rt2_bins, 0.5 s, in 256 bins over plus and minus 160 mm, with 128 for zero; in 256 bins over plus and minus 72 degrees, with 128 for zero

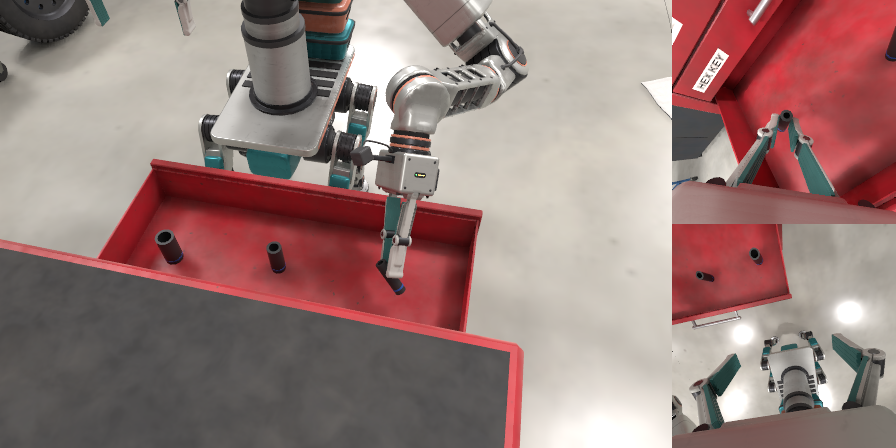R 495 -21 1052, 0 0 -100, 0 -100 0, 144. L 703 431 807, 70 0 -71, -61 -51 -61, 18. Camera 1174 497 1527, -58 -19 -79, -25 97 -5

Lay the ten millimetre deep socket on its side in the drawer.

0 128 128 128 128 128 128 0 143 83 126 196 152 60 254
